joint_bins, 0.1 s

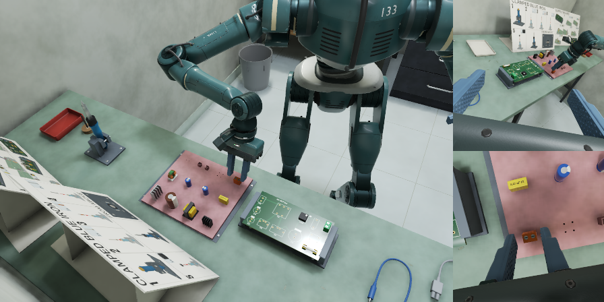R joints 53 63 -64 124 -125 89 77, 418 -279 832, 28 -12 -95, -34 -94 1, 32. L joints 18 28 20 118 -82 91 -30, 424 218 1039, 37 -90 -24, -91 -40 10, 110. Torso joints 336. Base. Camera 970 -136 1562, -64 -19 -74, -20 98 -8

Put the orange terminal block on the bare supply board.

126 128 127 127 126 126 128 74 128 128 128 128 128 128 128 255 128 128 128 128
